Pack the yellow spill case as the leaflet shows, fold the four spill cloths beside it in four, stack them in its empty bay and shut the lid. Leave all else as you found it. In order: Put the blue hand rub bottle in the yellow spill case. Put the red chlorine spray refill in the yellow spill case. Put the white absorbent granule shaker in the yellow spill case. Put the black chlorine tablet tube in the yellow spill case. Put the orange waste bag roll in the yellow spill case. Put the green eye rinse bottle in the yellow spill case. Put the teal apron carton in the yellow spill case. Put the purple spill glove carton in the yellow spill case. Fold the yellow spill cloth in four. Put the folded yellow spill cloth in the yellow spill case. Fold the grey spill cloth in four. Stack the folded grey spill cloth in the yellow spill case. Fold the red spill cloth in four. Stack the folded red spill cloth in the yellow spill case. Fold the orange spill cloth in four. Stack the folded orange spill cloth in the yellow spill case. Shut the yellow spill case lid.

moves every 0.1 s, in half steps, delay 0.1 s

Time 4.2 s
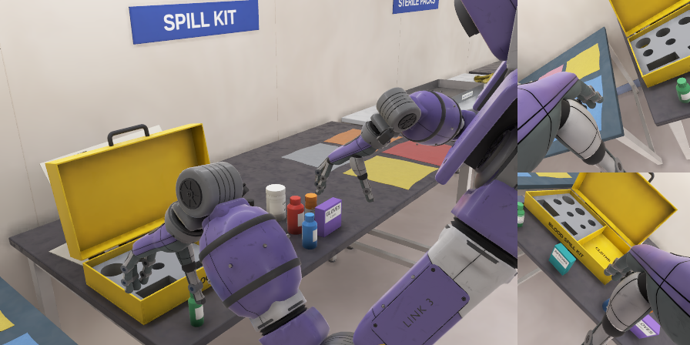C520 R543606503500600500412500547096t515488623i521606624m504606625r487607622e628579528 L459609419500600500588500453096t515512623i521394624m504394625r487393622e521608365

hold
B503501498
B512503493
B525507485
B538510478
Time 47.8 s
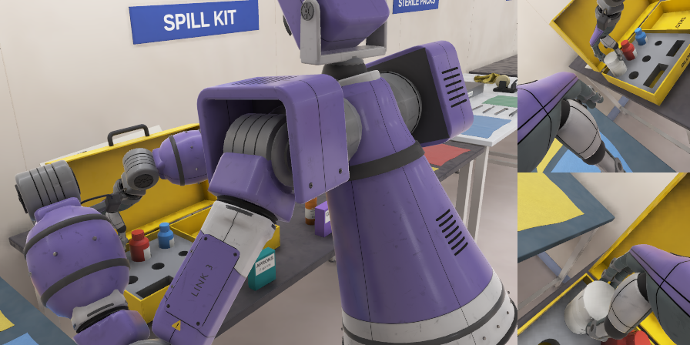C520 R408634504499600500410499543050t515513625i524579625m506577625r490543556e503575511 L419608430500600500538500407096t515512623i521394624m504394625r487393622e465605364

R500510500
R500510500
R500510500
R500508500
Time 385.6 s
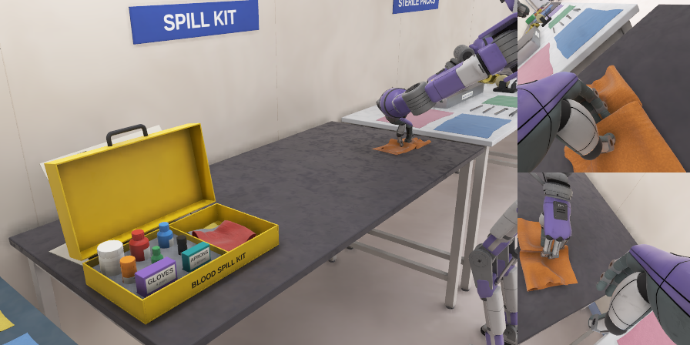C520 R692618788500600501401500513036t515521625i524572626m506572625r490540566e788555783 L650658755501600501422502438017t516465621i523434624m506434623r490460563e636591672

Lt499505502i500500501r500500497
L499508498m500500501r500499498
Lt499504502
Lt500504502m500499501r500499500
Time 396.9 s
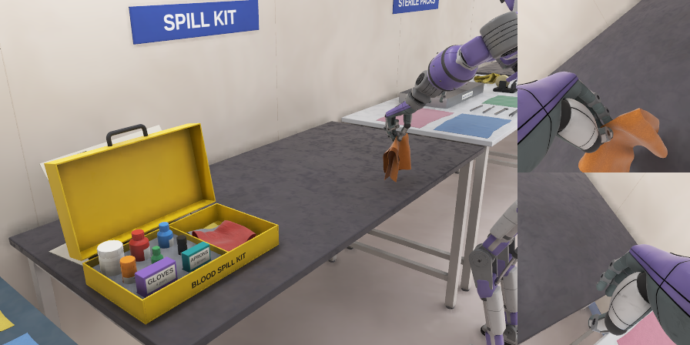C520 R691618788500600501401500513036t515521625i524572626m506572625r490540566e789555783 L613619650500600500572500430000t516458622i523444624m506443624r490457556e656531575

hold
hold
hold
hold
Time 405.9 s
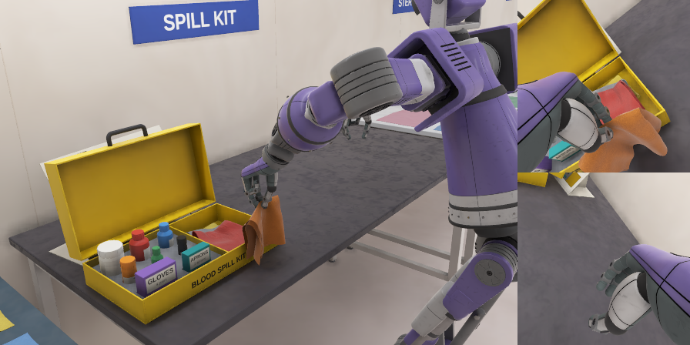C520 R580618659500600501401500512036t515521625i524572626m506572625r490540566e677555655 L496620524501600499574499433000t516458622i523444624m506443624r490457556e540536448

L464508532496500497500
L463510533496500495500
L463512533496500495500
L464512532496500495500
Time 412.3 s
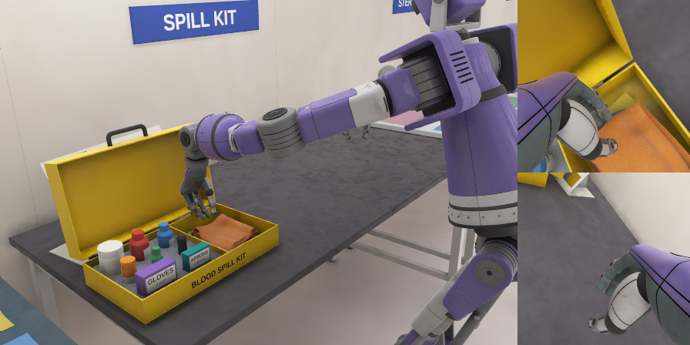C520 R580618659500600501401500512036t515521625i524572626m506572625r490540566e677555655 L459640558537587467565451442026t515473624i524432626m506432625r490460566e509572509

L505478497509500509500
L509480496510500511500
L513482494510500511500
L517482494512500512500
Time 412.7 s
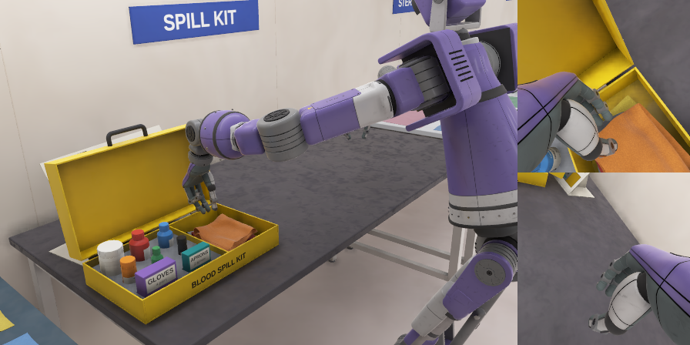C520 R580618659500600500401500512036t515521625i524572626m506572625r490540566e677555655 L461636557530592473568460439026t515474624i524432626m506432625r490460566e510570499

L519482493513500514500
L521480492513500514500e510480447
L523482492513502514500
L521482492513502514500
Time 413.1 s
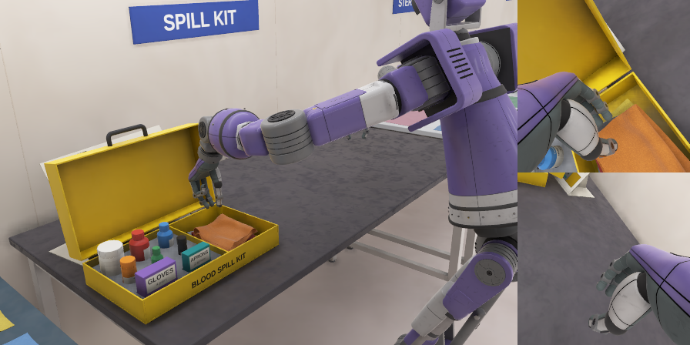C520 R580618659500600501401500512036t515521625i524572626m506572625r490540566e677555655 L464632556520596481572472436026t515474624i524432626m506432625r490460566e512568488

L523484493512500512500
L522482494512500512500
L517486494510502511500
L514488496508502507500
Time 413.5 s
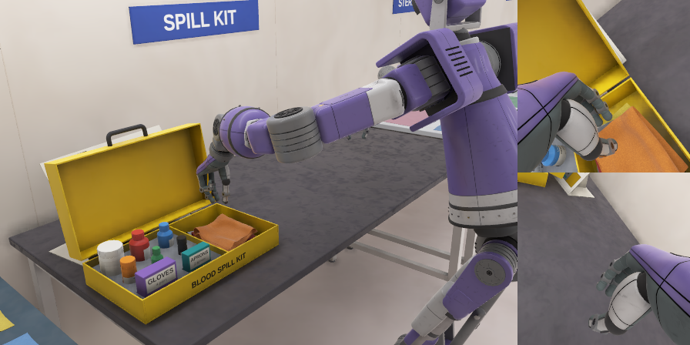C520 R580618659500600501401500512036t515521625i524572626m506572625r490540566e677555655 L468629555511599490573485434026t515474624i524432626m506432625r490460566e515564478

L510494498506500504500
L504496498
hold
L500500500500500500500
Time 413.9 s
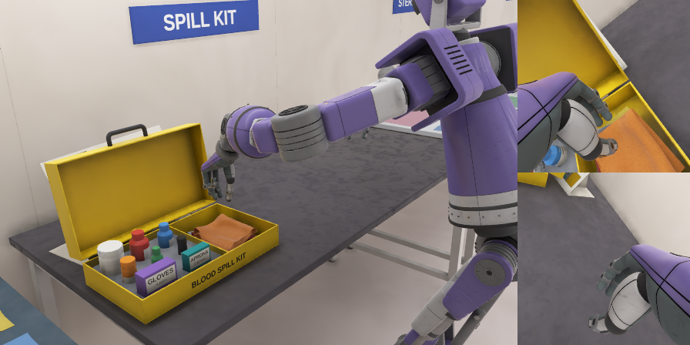C520 R580618659500600501401500512036t515521625i524572626m506572625r490540566e677555655 L470627555507600494573491433026t515474624i524432626m506432625r490460566e516562474

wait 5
L497500499
hold
L500500500
hold
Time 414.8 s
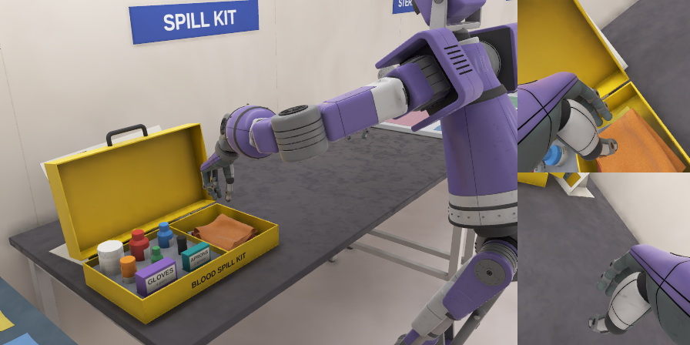C520 R580618659500600501401500512036t515521625i524572626m506572625r490540566e677555655 L470627555507600494573491433026t515474624i524432626m506432625r490460566e516562474

hold
L499490503501500502500t500505500i500495500m500495500
L499476507502500504500
L497454512504500505500
L497438517505500506500
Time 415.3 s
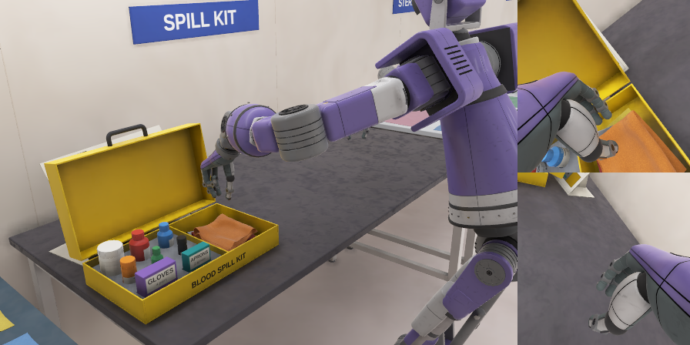C520 R580618659500600501401500512036t515521625i524572626m506572625r490540566e677555655 L470625555505600495574493433034t515477624i524429626m506429625r490460566e516562474

L498428519506500508500
L499428521508500507500
L496428520508500507500
L493426523506500508500
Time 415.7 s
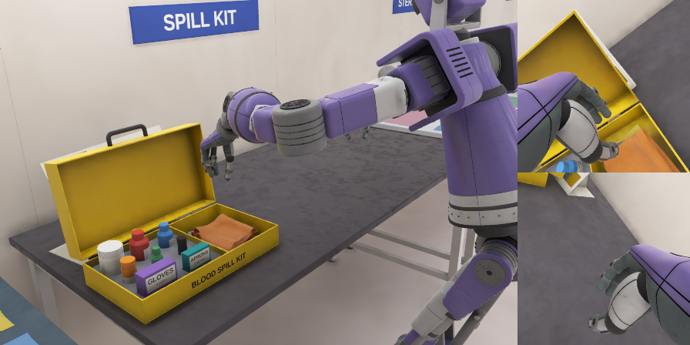C520 R580618659500600501401500512036t515521625i524572626m506572625r490540566e677555655 L469611559500600500574500433036t515478624i524428626m506427625r490460566e516559473

L490430525505500506500
L487430528508500507500
L483434530508500507500
L480436532506500508500e486490527
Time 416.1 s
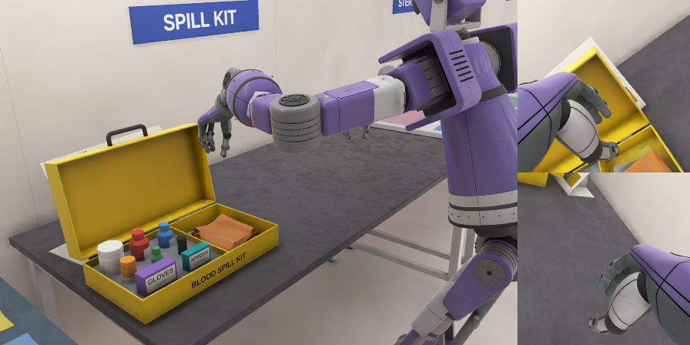C520 R580618659500600501401500512036t515521625i524572626m506572625r490540566e677555655 L467595565495600505574507433036t515478624i524428626m506427625r490460566e515558476

L476436538506500508500
L472440540509500509500
L470444540509500509500
L468446540506498508500
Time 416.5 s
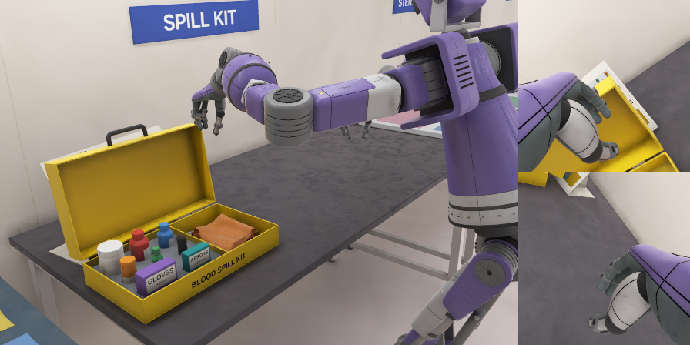C520 R580618659500600501401500512036t515521625i524572626m506572625r490540566e677555655 L462582572489599510573515433036t515478624i524428626m506427625r490460566e511556483

L468448540506498508500
L468452540506500508500
L474460534505500506500
L480468527505498506500
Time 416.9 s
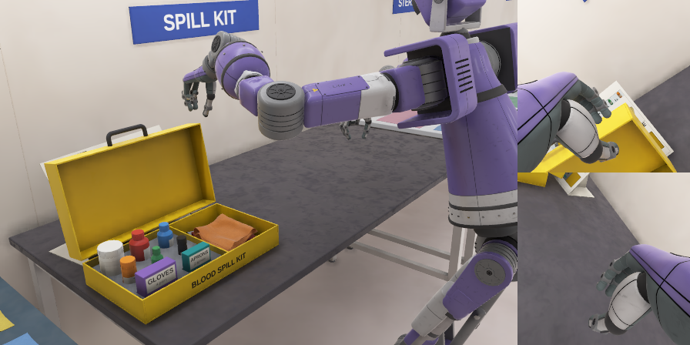C520 R580618659500600501401500512036t515521625i524572626m506572625r490540566e677555655 L455571581484598514572522435036t515478624i524428626m506427625r490460566e508555493

L484476518504498505500
L490486511504500503500
L496494506
L498498501
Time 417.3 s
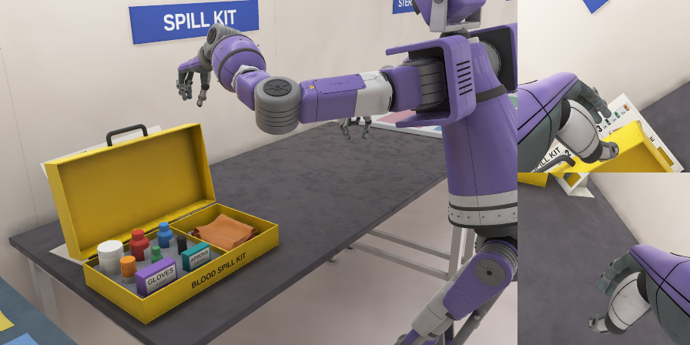C520 R580618659500600501401500512036t515521625i524572626m506572625r490540566e677555655 L452566585481597517572526436036t515478624i524428626m506427625r490460566e507554498

hold
hold
B500501500
B499504500
B497508500
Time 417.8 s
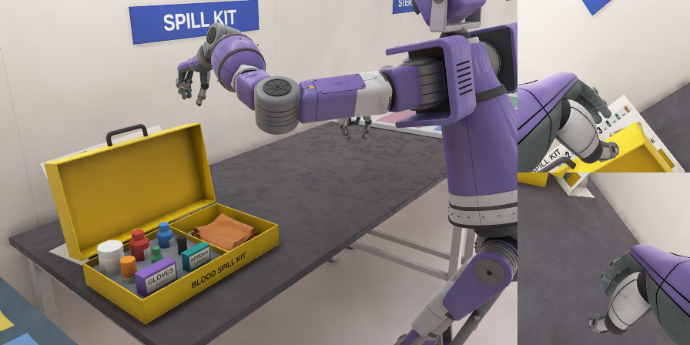C520 R580618658500600501401500512036t515521625i524572626m506572625r490540566e677555655 L451566586480597517572526436036t515478624i524428626m506427625r490460566e507554498

B495514500
B493520500
B491525501
B490528501
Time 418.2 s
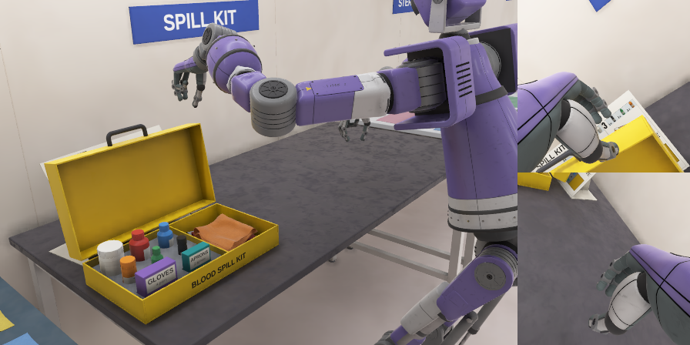C520 R577618652500600500401500512036t515521625i524572626m506572625r490540566e674555650 L449566579480597517572526436036t515478624i524428626m506427625r490460566e505554493

B489532501
B488535500
B487537500
B487537500
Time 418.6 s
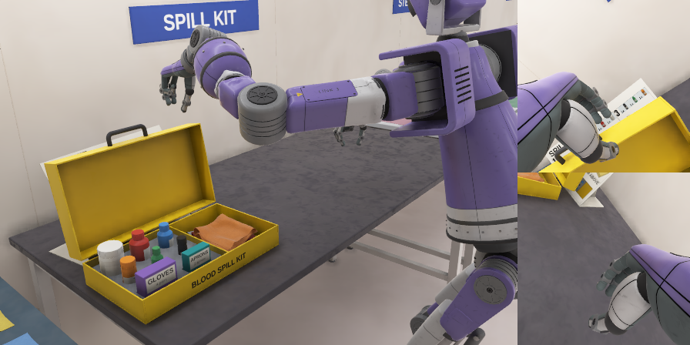C520 R571618639500600500401500512036t515521625i524572626m506572625r490540566e669555637 L443566565480597517572526436036t515478624i524428626m506427625r490460566e499554480

B487537501
B488535501
B488533501
B490530500
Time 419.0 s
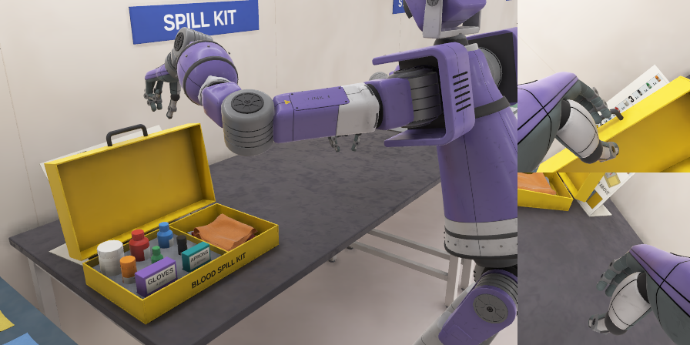C520 R564618624500600501401500512036t515521625i524572626m506572625r490540566e662555622 L436566550480597517572526436036t515478624i524428626m506427625r490460566e493554465

B491526500
B493522500
B494516501
B496510501
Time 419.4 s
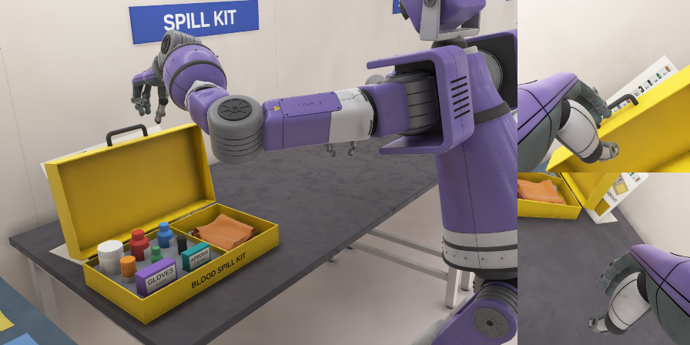C520 R559618613500600501401500511036t515521625i524572626m506572625r490540566e657555611 L431566540481597517572526436036t515478624i524428626m506427625r490460566e488554453

hold
hold
hold
hold
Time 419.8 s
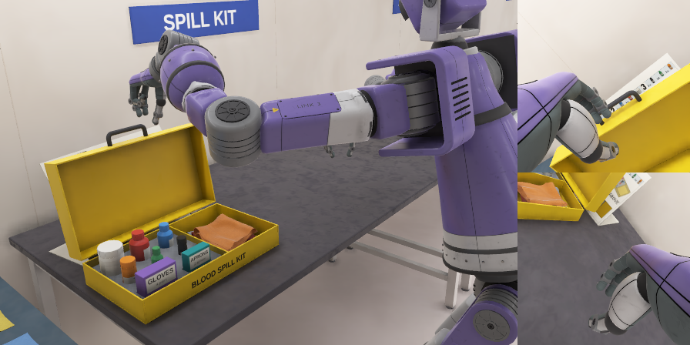C520 R559618612500600501401500511036t515521625i524572626m506572625r490540566e656555609 L431566538480597517572526436036t515478624i524428626m506427625r490460566e487554451

hold
L490502507t500499500i500501500m500501500
L481504520
L470508534
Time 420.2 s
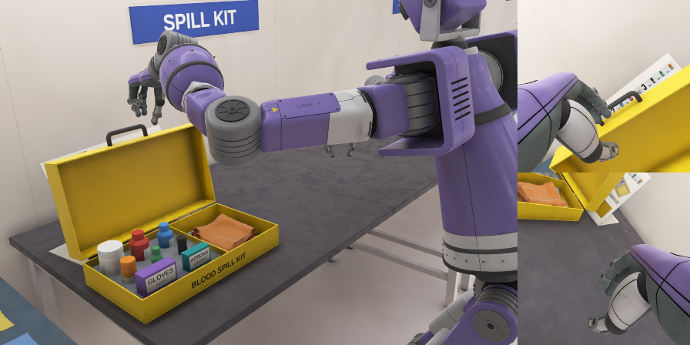C520 R559618612500600501401500511036t515521625i524572626m506572625r490540566e656555609 L430566539480597517572526436035t515478624i524428626m506428625r490460566e487554452

L461510543
L453510546
L452510547
L453512546
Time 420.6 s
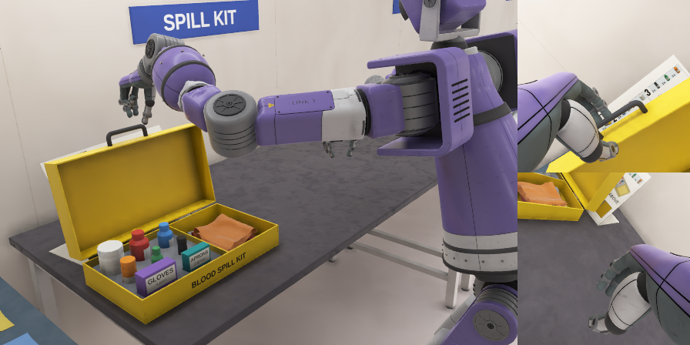C520 R559618612500600501401500511036t515521625i524572626m506572625r490540566e656555609 L421568548481597517572526436034t515477624i524428626m506428625r490460566e486554463

L456514543
L463516535
L473520526
L482524517
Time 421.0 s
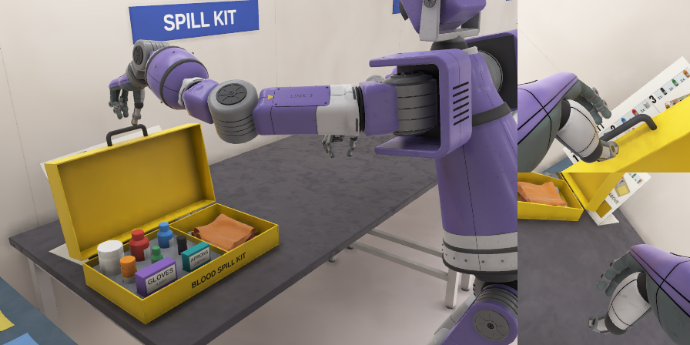C520 R559618612500600501401500511036t515521625i524572626m506572625r490540566e656555609 L413571556481597517572525436034t515477624i524428626m506428625r490460566e487552477

L486526513
L490530507
L492528506
L495526504
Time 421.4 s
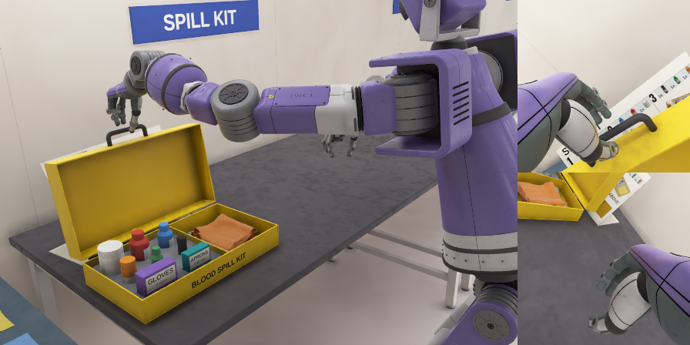C520 R559618612500600501401500511036t515521625i524572626m506572625r490540566e656555609 L410577558481597517572526436034t515477624i524428626m506428625r490460566e488553483

L497520504
hold
L498504501
hold
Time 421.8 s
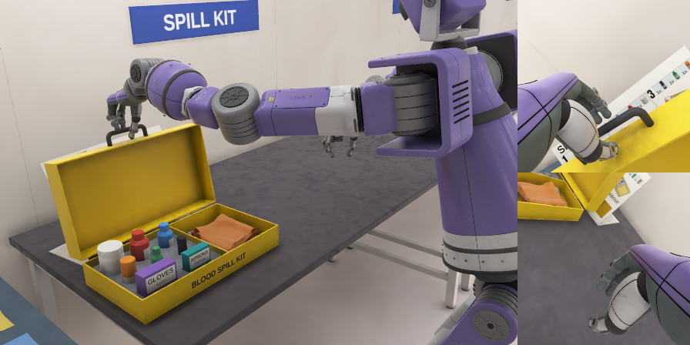C520 R559618612500600501401500511036t515521625i524572626m506572625r490540566e656555609 L410580559480597517572526436034t515477624i524428626m506428625r490460566e488554484

hold
hold
hold
L501498502
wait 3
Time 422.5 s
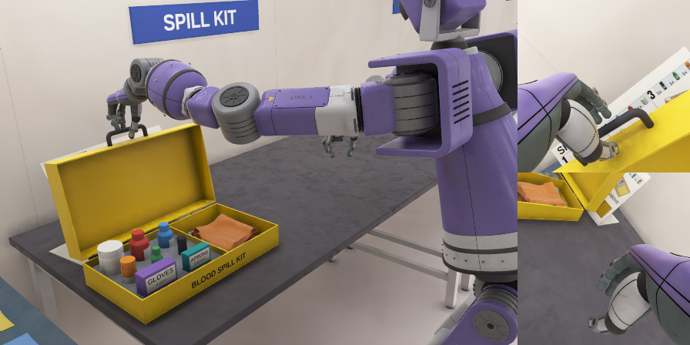C520 R559618612500600501401500511036t515521625i524572626m506572625r490540566e656555609 L410580559480597517572526436034t515477624i524428626m506428625r490460566e488554484

Lt500495500i500506500m500505500
hold
Lt500495500i500506500m500505500
Lt500496500i500506500m500505500
Lt500496500i500506500m500505500
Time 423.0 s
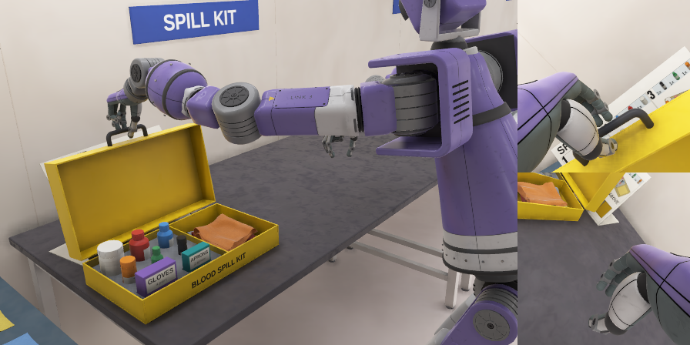C520 R559618612500600501401500511036t515521625i524572626m506572625r490540566e656555609 L410580559480597517572526436024t515473624i524434626m506433625r490460566e488554484

Lt500496500i500506500m500505500
Lt500496500i500507500m500505500
Lt500496500i500507500m500505500
Lt500496500i500507499m500505500
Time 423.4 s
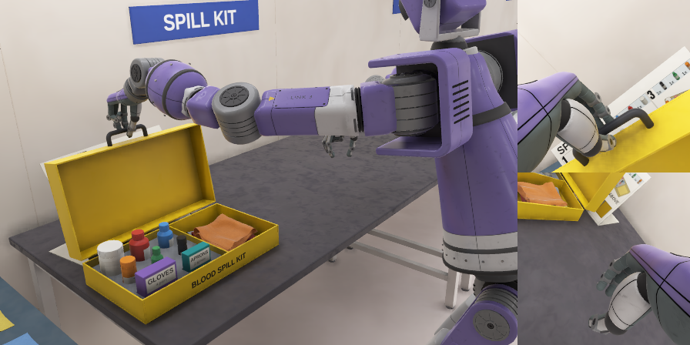C520 R559618612500600501401500511036t515521625i524572626m506572625r490540566e656555609 L410580559480597517572526436012t515468624i524442626m506440625r490460566e488554484

Lt500500499i500505499m500505500
Li499502499m500505500
Lm500505500
Lt501491498i498505498m500502498r500500499
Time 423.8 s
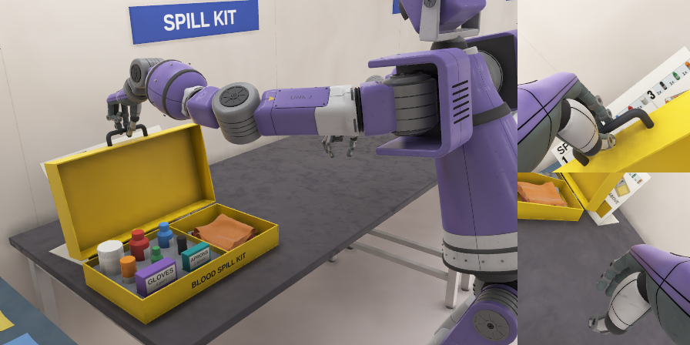C520 R559618612500600501401500511036t515521625i524572626m506572625r490540566e656555609 L410580559480597517572526436007t515468624i524446626m506446626r490460566e488554484

L502498499t502483495i498509497m500505496r500500497
Lt502478492i497512495m499508494
Lt502480493r500500497
Lr500500497
Lr500500497
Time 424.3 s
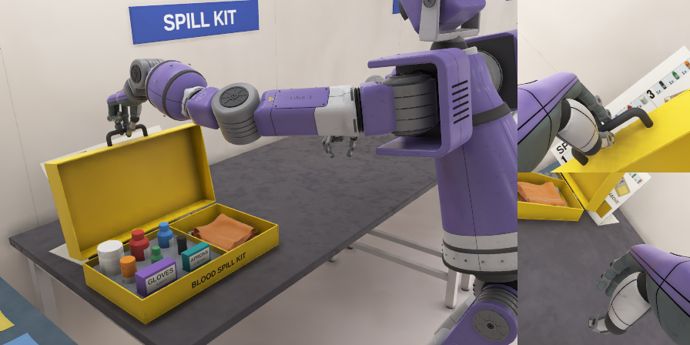C520 R559618612500600501401500511036t515521625i524572626m506572625r490540566e656555609 L410581559481597517572526436002t515464623i523447625m506447624r490460563e488554484

Lr500500497
hold
Lt502481493r500499497
hold
hold
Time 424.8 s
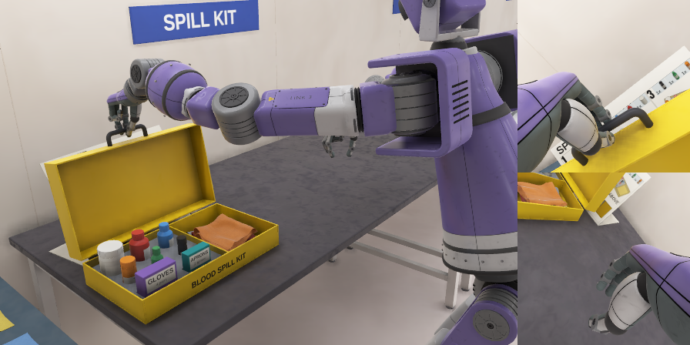C520 R559618612500600501401500511036t515521625i524572626m506572625r490540566e656555609 L410580559481597517572526436002t515464624i523447625m506447624r490459558e488554484

L502492499i498511496m500508496r500499499
hold
hold
Lt501481493r500499499
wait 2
L506492495
L510490493503502501500
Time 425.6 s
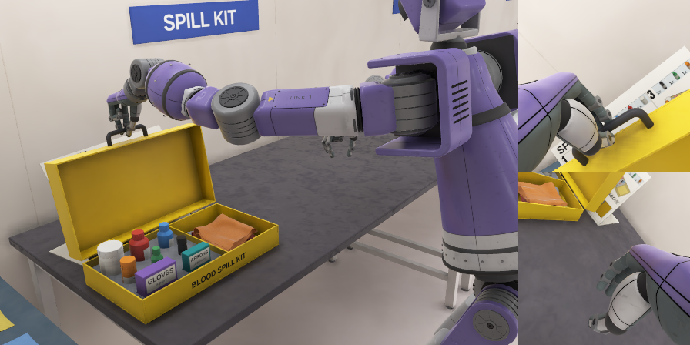C520 R559618612500600501401500511036t515521625i524572626m506572625r490540566e656555609 L410580559481597517572526436003t515465624i524447626m507447625r490457556e488554484

L515488489
L517488485504500503500
L522486481e493504452
L527486478502500504500
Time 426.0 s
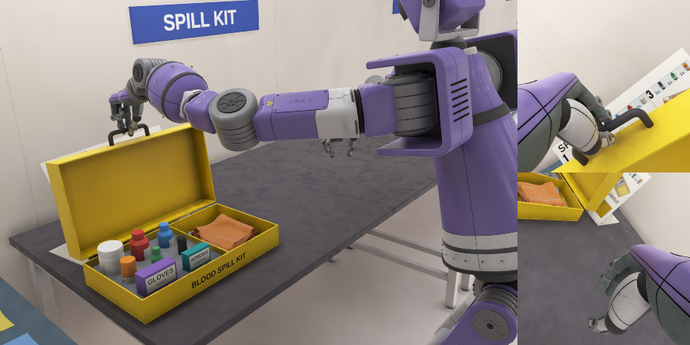C520 R559618612500600501401500511036t515521625i524572626m506572625r490540566e656555609 L412579557479596519572528436003t515465624i524447626m507447625r490457556e487557478

L532480474504500503500
L532482474504502505500
L534484473504502505500
L533488471504502503500
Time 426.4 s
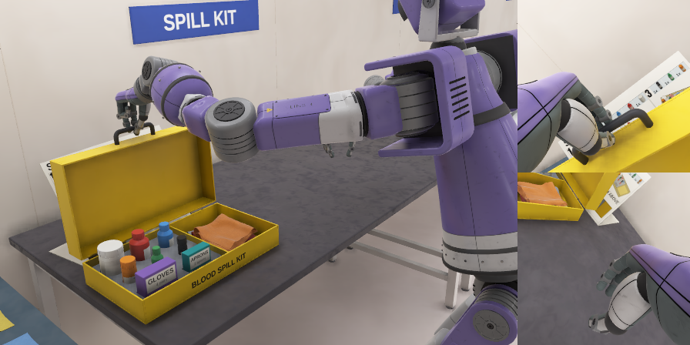C520 R559618612500600501401500511036t515521625i524572626m506572625r490540566e656555609 L417577552477595521571532437003t515465624i524448626m507447625r490457556e486558467

L534486473504500503500
L534490473504500505500
L534492473
L535494470504500503500
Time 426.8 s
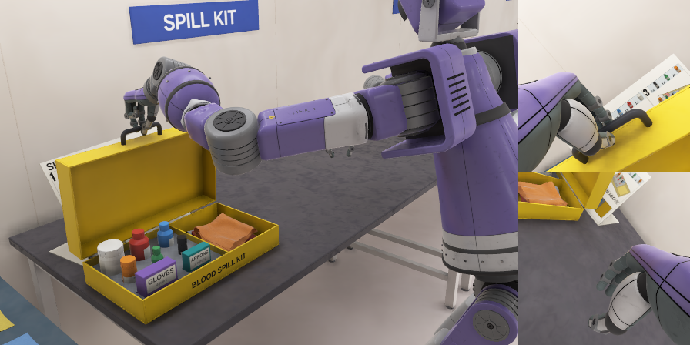C520 R559618612500600501401500511036t515521625i524572626m506572625r490540566e656555609 L423576547473593524570536438003t515465624i524448626m507447625r490457556e487560456

L535492470504500505500
L534496473503502505500t502479492i498509496m499507496
L536496472503502505500
L534498473504500503500
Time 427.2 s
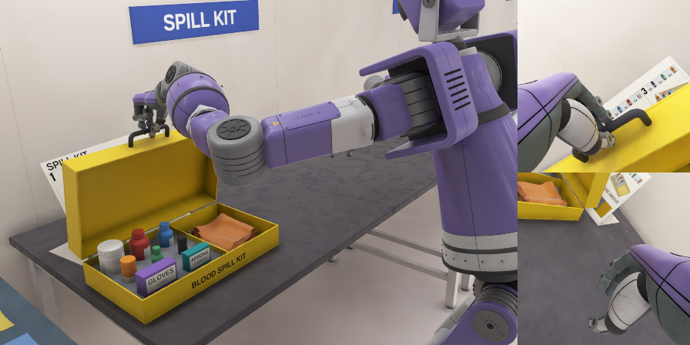C520 R559618612500600500401500511036t515521625i524572626m506572625r490540566e656555609 L430576541470592527568540439003t515466624i524448625m507447624r490457556e489561446

L532498474504500503500
L530500475504500503500
L527500478
L523498483501500502500
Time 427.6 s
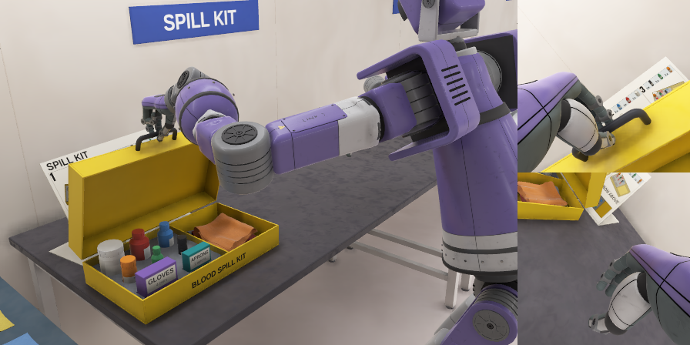C520 R559618612500600500401500511036t515521625i524572626m506572625r490540566e656555609 L435577536468590529567544440003t515466624i525448625m506447624r490457556e492562438

L515496491
hold
L505494497500502500500
hold
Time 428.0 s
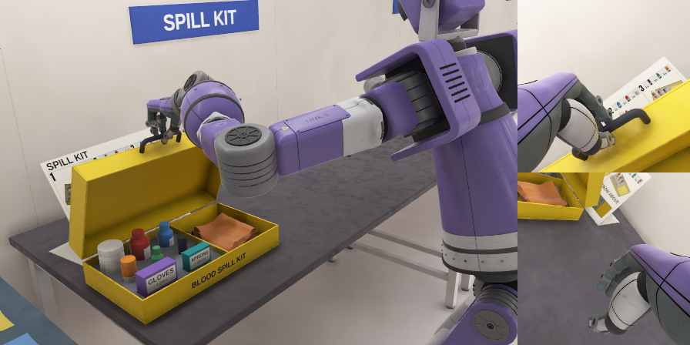C520 R558618612500600501401500511036t515521625i524572626m506572625r490540566e656555609 L438578534467589530567545441003t515466624i525448625m506447624r490457556e493561434

hold
L505500497500498500500
L509508496
L515508491501500502500
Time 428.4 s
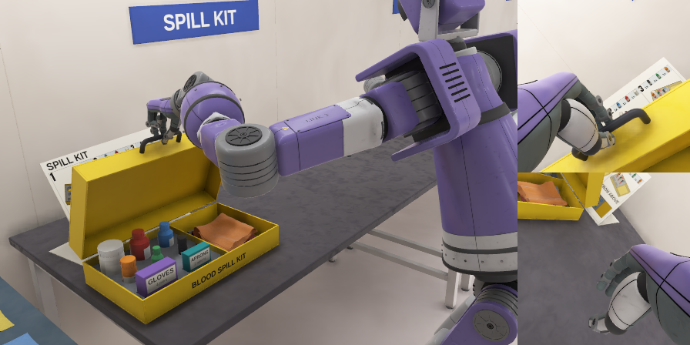C520 R559618612500600501401500511036t515521625i524572626m506572625r490540566e656555609 L438578534466589530567545441003t515466624i525448625m506447624r490457556e493561434

L519504484
L524506480502500504500
L526506479504500503500
L530510475504500503500
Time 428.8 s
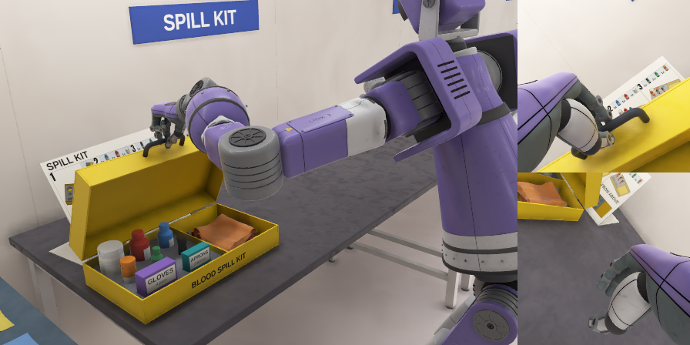C520 R559618612500600501401500511036t515521625i524572626m506572625r490540566e656555609 L441581531465588531566547441002t514464624i525448625m506447624r490457556e495561430

L532510474504500503500
L532512474503500505500
L532514474503500505500
L532514474504500503500
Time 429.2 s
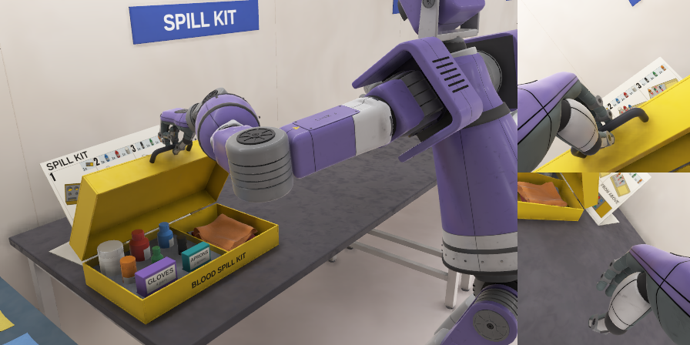C520 R558618612500600500401500511036t515521625i524572626m506572625r490540566e656555609 L446583527462586534564551443002t514464624i525448625m506447624r490457556e499559423

L530516475504500503500
L530516475504500505500t503480492m499506497
L532518474503500505500
L530518475502500504500
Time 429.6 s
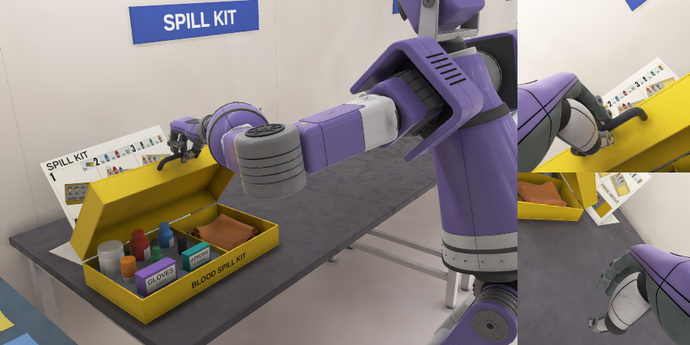C520 R558618612500600500401500511036t515521625i524572626m506572625r490540566e656555609 L452587522459583537563555445001t514464624i525448625m506447624r490457556e502555416

L529520473504500503500
L529522473504500505500
L527522474503500505500
L526524476502500504500
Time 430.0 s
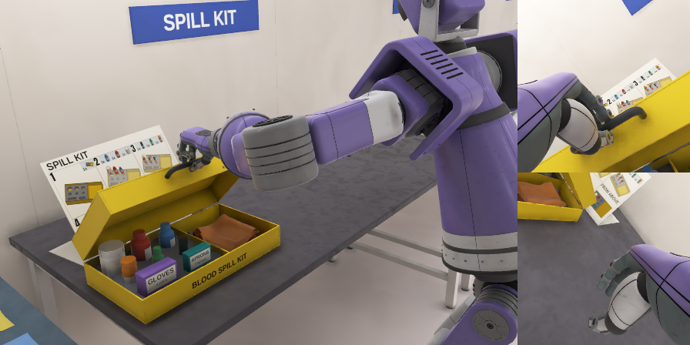C520 R559618612500600500401500511036t515521625i524572626m506572625r490540566e656555609 L457592518456581540561559447000t514463623i525448625m506447624r490457556e506551412

L526526476504498503500i496510496
L526526476504498503500
L523524478502500504500i496511495
L518518483502500504500t504484494i497512495
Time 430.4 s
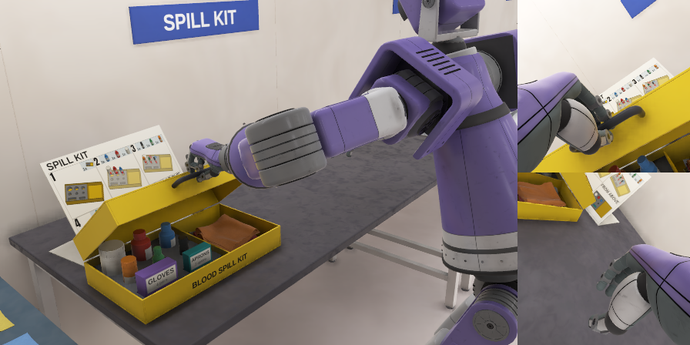C520 R559618612500600500401500511036t515521625i524572626m506572625r490540566e656555609 L461597514454578542559562449000t514461623i524447626m506448624r490457556e507549410

L516514486
hold
L507502492498500501500
hold
